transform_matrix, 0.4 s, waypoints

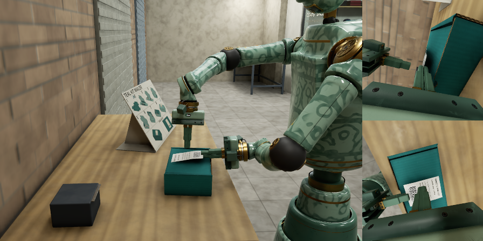R 524 74 141, 2 14 -99, 100 -1 2, 0. L 463 53 97, 100 0 -9, -9 1 -100, 0. Base. Camera 480 1111 525, 6 -96 -27, -100 -6 0
right matrix: 0.004 1.000 0.024 0.524 0.990 -0.007 0.138 0.074 0.138 0.024 -0.990 0.141; gripper: 0.000
left matrix: -0.004 -0.087 0.996 0.463 -1.000 0.012 -0.003 0.053 -0.012 -0.996 -0.087 0.097; gripper: 0.000
base: 0.000 0.000 0.000

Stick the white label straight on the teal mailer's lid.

right matrix: 0.004 1.000 0.025 0.526 0.990 -0.007 0.138 0.053 0.138 0.024 -0.990 0.101; gripper: 0.001
left matrix: -0.004 -0.088 0.996 0.462 -1.000 0.013 -0.003 0.053 -0.012 -0.996 -0.088 0.097
